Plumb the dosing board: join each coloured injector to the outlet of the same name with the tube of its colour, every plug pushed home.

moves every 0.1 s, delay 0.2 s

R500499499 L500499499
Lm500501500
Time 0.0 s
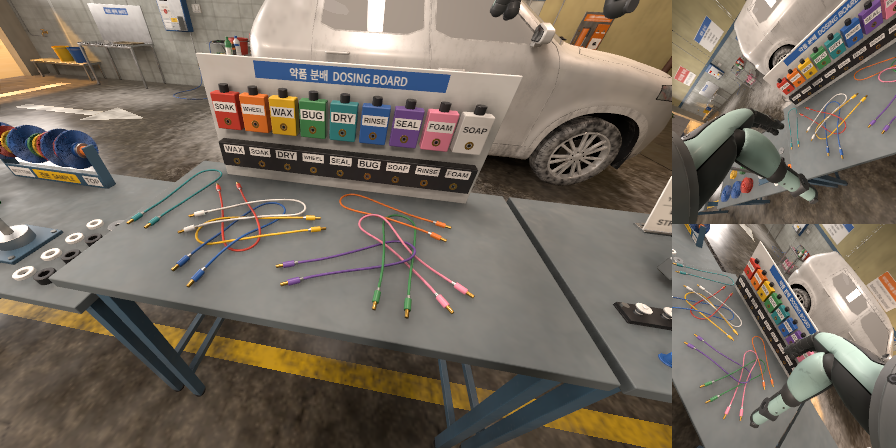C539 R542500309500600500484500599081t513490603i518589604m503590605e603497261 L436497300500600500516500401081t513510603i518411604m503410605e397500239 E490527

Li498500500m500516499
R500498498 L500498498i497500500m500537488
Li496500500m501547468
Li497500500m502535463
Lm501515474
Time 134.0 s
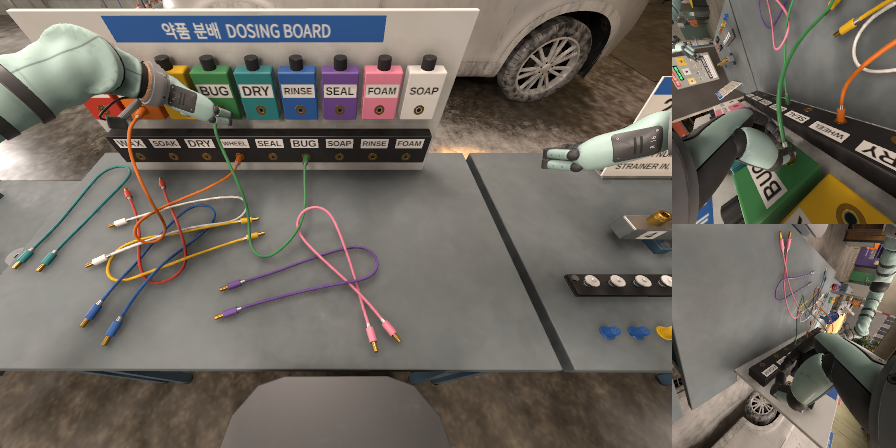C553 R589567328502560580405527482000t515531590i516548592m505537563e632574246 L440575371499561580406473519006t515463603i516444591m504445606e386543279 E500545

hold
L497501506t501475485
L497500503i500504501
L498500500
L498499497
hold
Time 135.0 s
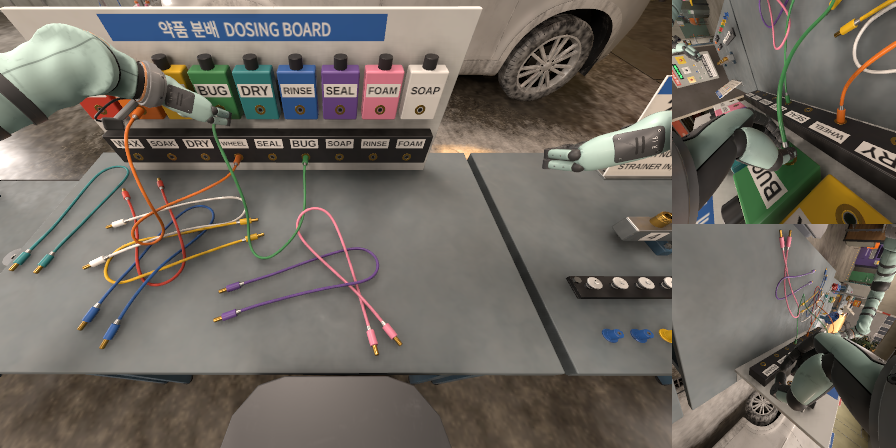C554 R589567327502560580406527482000t515531590i516548592m505537563e632573243 L440575369498560580405473518006t515463602i516444592m504445606e385542276 E500545

Lt498520501
Lt500522501m500501500
Lt502524500i500501499
Lt501514500
Lt499504500
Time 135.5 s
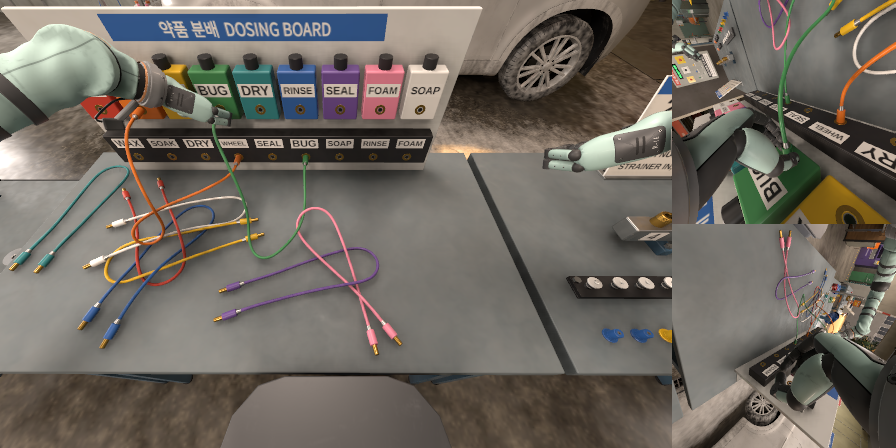C554 R589567327502560580405527482000t515531590i516548592m505537563e632573243 L440575369498561580405473518019t514475603i516444593m504444607e385542276 E500545

Lt499498500
Lt499496500
hold
hold
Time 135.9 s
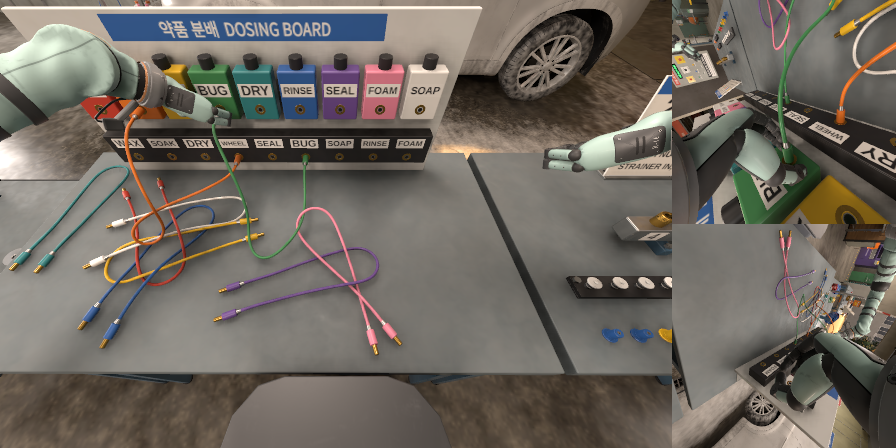C554 R589567327502560580405527482000t515531590i516548592m505537563e632573243 L440575369498561580405473518031t514487603i516444592m504444607e385542276 E500545

L498489492t499511498i499501499m501520477
L498480484t499513495m501520456
L498478471i499500500m502516459
L500480460t499503493
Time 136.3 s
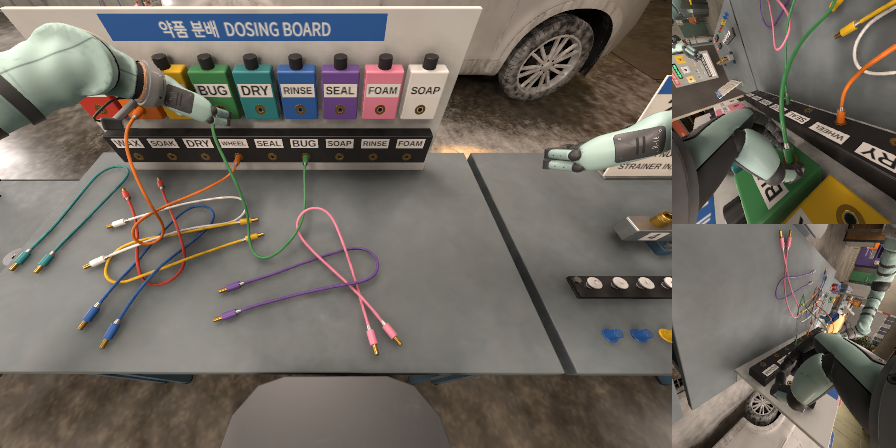C554 R589567327502560580405527482000t515531590i516548592m505537563e632573243 L440573368498561580405473518028t514486603i516444592m503447603e384541275 E500545

L500485454t499497493
L500491452t500495493
L500495454t500495495
L500496459t500496498
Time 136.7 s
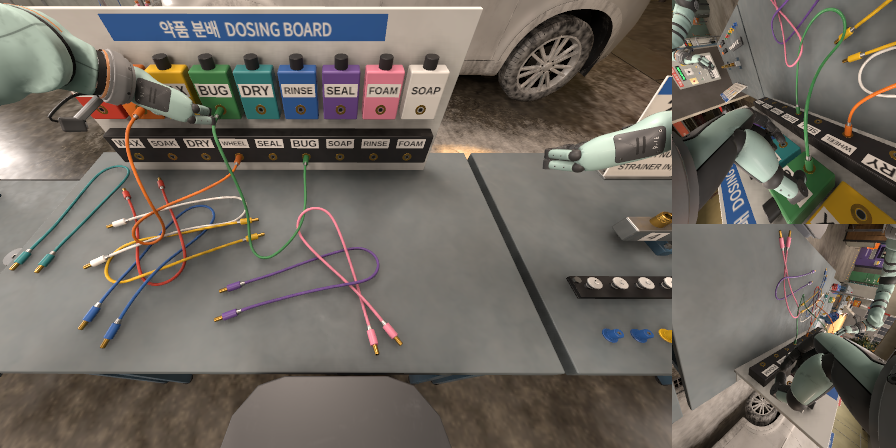C554 R589567327502560580406527482000t515531590i516548592m505537563e633573243 L439566355497560580405473517029t513495597i515444592m505463563e378535263 E500545

L500496467t500495499
L500497476t501494500
L501498486t501494500
Lt501495500
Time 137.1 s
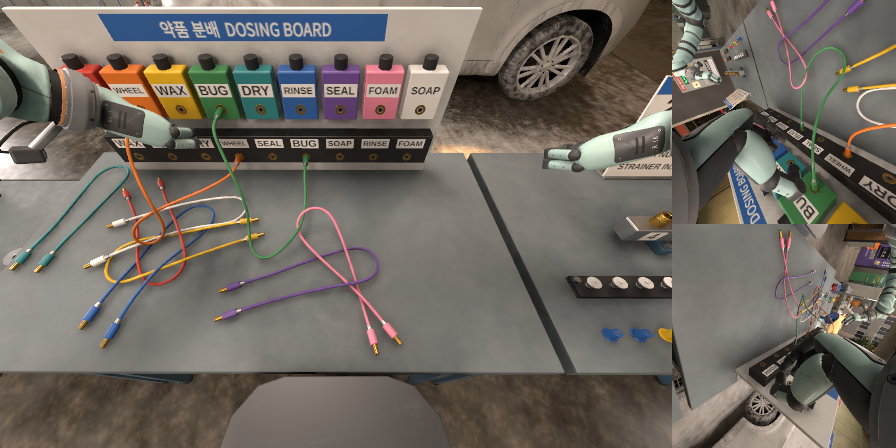C554 R589567327502560580406527482000t515531590i516548592m505537563e632573244 L439564336497560580405473517023t513489591i515444592m505463563e373530249 E500545

L500499499t501494500
Lt501495500
Lt501495500
hold
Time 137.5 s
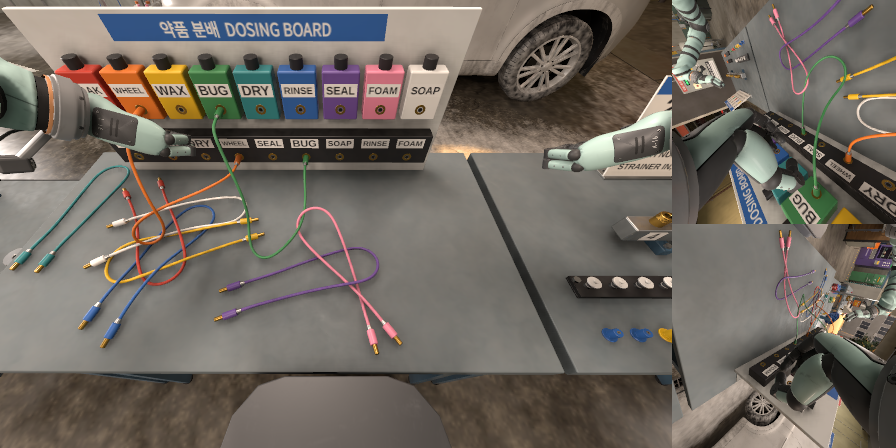C554 R589567327502560580406527482000t515531590i516548592m505537563e632573244 L439564332498561580405473518015t514481591i515444592m505463563e373529247 E500545

Lt500497499
Lt500497500 B497498500
Lt500497500 B487491500
Lt500497500 B474482500
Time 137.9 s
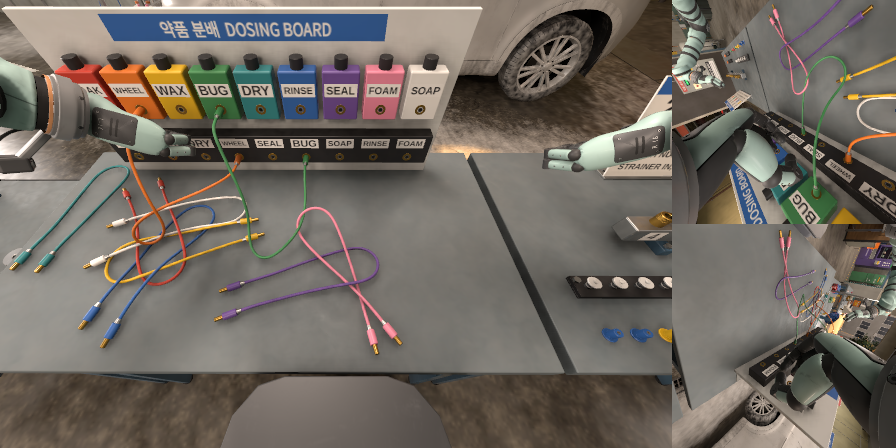C554 R589567327502560580406527482000t515531590i516548592m505537563e632573244 L439564332498561580405473518011t515477591i515444592m505463563e373529247 E500545

B464474500
Lt500498500 B459470500
Lt500498500 B458470500
B462473500
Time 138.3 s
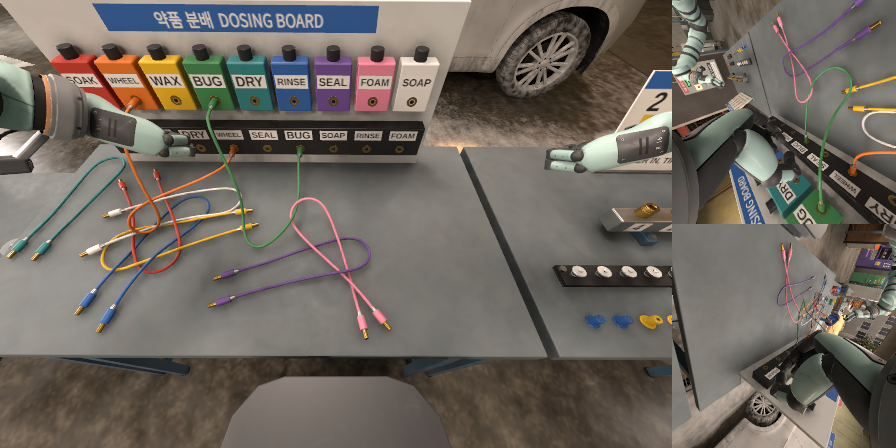C554 R590566325502560580406528482000t515531590i516548592m505537563e636573238 L440564330498561579405474518008t515474591i515444592m505463563e376529241 E500545

B471480500
Lt500499500 B484489500
hold
Lt500497498i501506498m500500499
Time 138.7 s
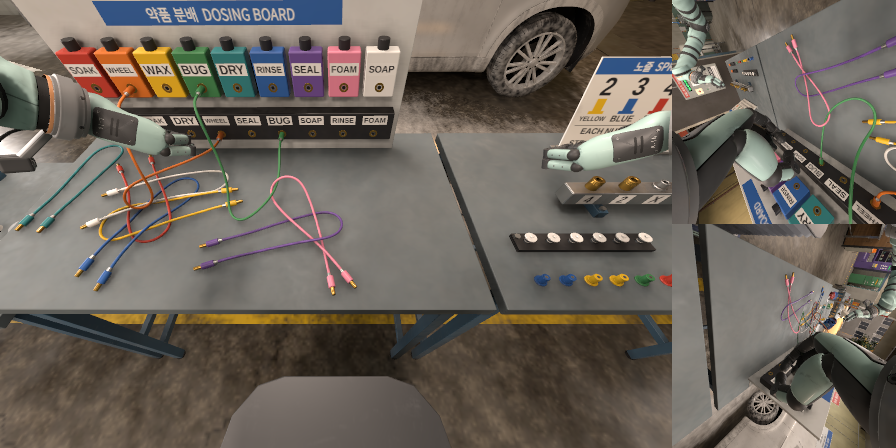C553 R589567328501560580405527482000t515531590i516548592m505537563e631574246 L439563333498560580405473518006t515472591i515444592m505463563e371530249 E500545

Lt500501500i500502500m500501500
Lt500498500i500505500m500501500
Li500504501m500500501
Lm500499500
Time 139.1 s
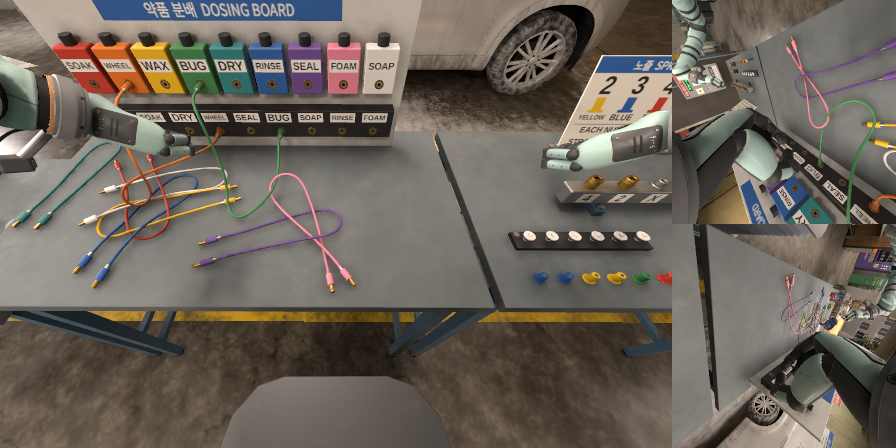C554 R589567327502560580406527482000t515531590i516548592m505537563e633573244 L439564332498561579405474518003t515470590i515447591m505463562e373530247 E500545

Lt500495497i501506497m500499499
Lt502486491i503514491m500500497
Lt500499499i500503499m500501500
Lt501494497i501506498m500500499
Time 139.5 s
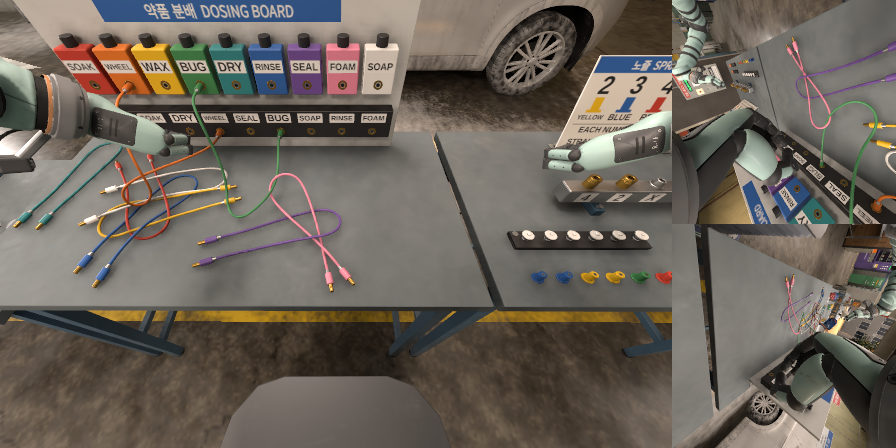C554 R589567327502560580405527482000t515531590i516548592m505537563e632573244 L439563332498560580405473518000t515468590i515452591m505463562e373530247 E500545

L495501499500498500500t499504502i499497503m500500502
L486505500500494500500
L478510502500488500500
L474513504501482500500
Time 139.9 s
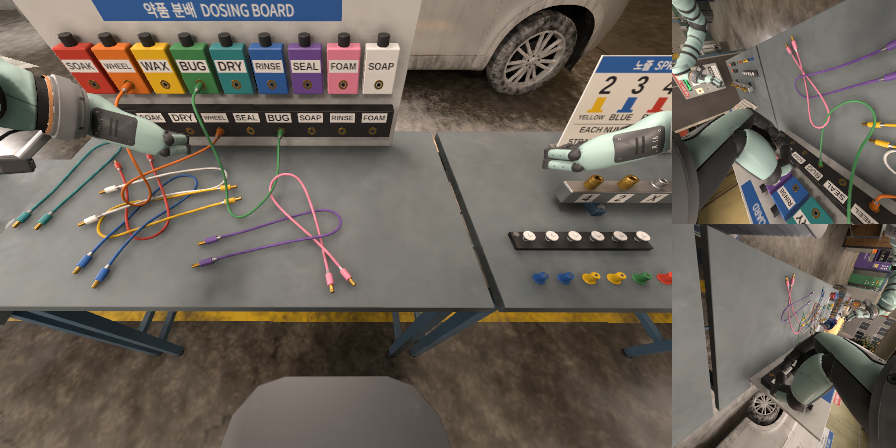C554 R589567327502560580406527482000t515531590i516548592m505537563e632573243 L438564332497561579405473517000t515465589i516456590m505464561e373529246 E500545

L473513505501478500500t500501501
L472513505500476500500
L473513505500476500500
L473513505500476500500
